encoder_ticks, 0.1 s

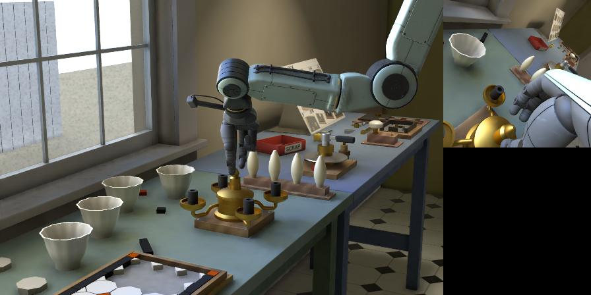R joints 8 13 85 -38 -102 93, 530 -187 955, 0 -1 -100, -30 -96 0, 41, tips 21 26 148, 31 86 150, 8 87 149, -14 50 73. Torso joints 844. Base. Camera 712 1388 1377, -9 -97 -23, -100 10 0
2134,2196,3019,1619,885,3104,41,21,26,148,31,86,150,8,87,149,-14,50,73,844,0,0,2048

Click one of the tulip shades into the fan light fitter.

2135,2192,3040,1617,883,3077,59,20,16,148,31,97,150,8,96,149,-14,49,79,844,0,0,2048
